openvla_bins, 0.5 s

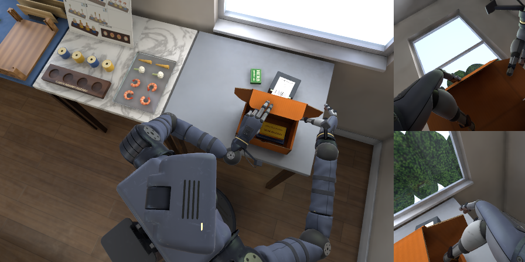R 489 -74 1059, -30 -49 82, 91 -42 8, 96, tips 15 -12 123, 23 106 124, 6 106 125, -10 40 67, -22 39 60. L 278 -69 1057, 55 -58 60, -17 63 76, 96, tips 15 12 123, 24 -98 127, 6 -106 125, -10 -40 66, -22 -39 59. Base. Camera 2010, -7 -34 -94

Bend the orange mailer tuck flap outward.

128 128 128 128 128 128 255 128 128 128 128 128 128 128 128 128 128 128 128 128 128 128 128 126 129 128 128 128 255 128 128 128 128 122 127 128 128 128 128 128 128 128 128 128 128 128 128
